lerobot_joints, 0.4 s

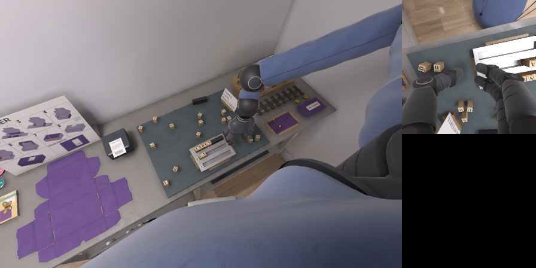R joints 84 59 -122 129 -63 -24 71, 459 -329 100, -2 0 -100, 10 99 0, 24, tips 0 -24 177, 15 23 178, -15 23 178. Torso joints 899. Head -19 60. Camera 118 -30 897, 46 -16 -87, -33 -95 0
{"j1.pos": 83.9, "j2.pos": 58.9, "j3.pos": -121.8, "j4.pos": 129.2, "j5.pos": -62.5, "j6.pos": -24.3, "j7.pos": 71.1, "grip.pos": 16, "thumb_x.pos": 0.0, "thumb_y.pos": -24.3, "thumb_z.pos": 176.6, "index_x.pos": 15.2, "index_y.pos": 22.7, "index_z.pos": 177.8, "middle_x.pos": -15.2, "middle_y.pos": 22.5, "middle_z.pos": 178.3, "t1.pos": 898.8, "pan.pos": -19.0, "tilt.pos": 60.5}

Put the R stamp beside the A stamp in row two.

{"j1.pos": 83.6, "j2.pos": 65.4, "j3.pos": -120.8, "j4.pos": 128.1, "j5.pos": -61.5, "j6.pos": -23.7, "j7.pos": 100.8, "grip.pos": 16, "thumb_x.pos": 0.0, "thumb_y.pos": -24.5, "thumb_z.pos": 177.2, "index_x.pos": 15.2, "index_y.pos": 22.0, "index_z.pos": 177.7, "middle_x.pos": -15.2, "middle_y.pos": 22.4, "middle_z.pos": 178.5, "t1.pos": 899.1, "pan.pos": -19.0, "tilt.pos": 60.3}
